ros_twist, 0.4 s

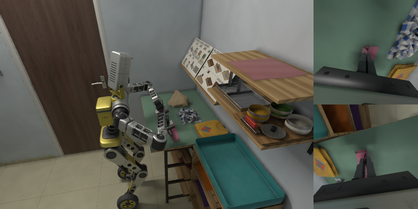R 417 -132 842, 35 0 -94, -94 0 -35, 7. L 419 86 842, 36 0 -93, 93 0 36, 2. Base. Camera 158 -1208 1826, 12 84 -53, 98 -17 -5

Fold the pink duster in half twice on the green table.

right_twist: {linear: {x: -0.071, y: 0.002, z: -0.056}, angular: {x: 0.01, y: -0.32, z: 0.00}}
right_gripper: {position: 0.007}
left_twist: {linear: {x: -0.073, y: 0.002, z: -0.055}, angular: {x: 0.01, y: -0.31, z: 0.00}}
left_gripper: {position: 0.000}
cmd_vel: {linear: {x: 0.000, y: 0.000}, angular: {z: 0.000}}
